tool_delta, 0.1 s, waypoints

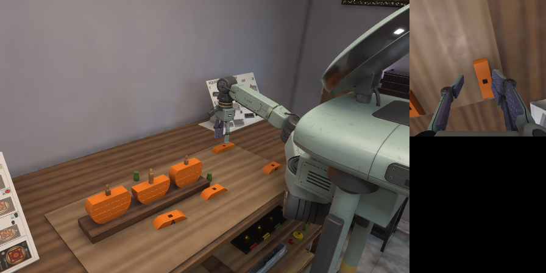R 114 567 1265, 0 100 -2, -47 1 88, 57. Base. Camera 654, 2 41 91, 100 -6 0

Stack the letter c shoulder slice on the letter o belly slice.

R474521518499499470500 B500500500
